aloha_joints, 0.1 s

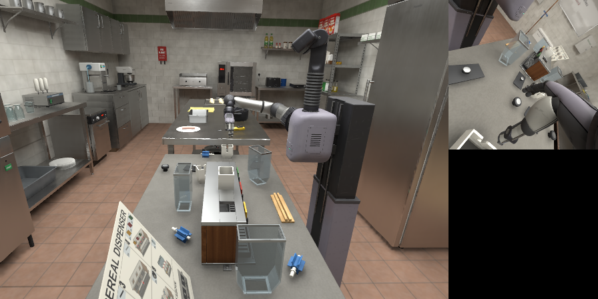R joints 125 94 64 95 -54 -96 -81, 363 -366 176, 0 1 -100, 4 100 1, 81, tips 13 -9 103, 20 87 105, 6 88 106, -8 34 56. Torso joints 736. Base. Camera 436 1031 563, -2 -94 -33, -100 2 2
[2.188, 1.639, 1.125, 1.649, -0.938, -1.671, -1.419, 1.00, 0.013, -0.009, 0.103, 0.020, 0.087, 0.105, 0.006, 0.088, 0.106, -0.008, 0.034, 0.056, 0.736, 0.000, 0.000, 0.000]

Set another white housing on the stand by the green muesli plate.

[2.138, 1.628, 1.056, 1.432, -0.962, -1.696, -1.659, 1.00, 0.013, -0.009, 0.103, 0.020, 0.087, 0.105, 0.006, 0.088, 0.106, -0.008, 0.034, 0.055, 0.736, 0.000, 0.000, 0.000]
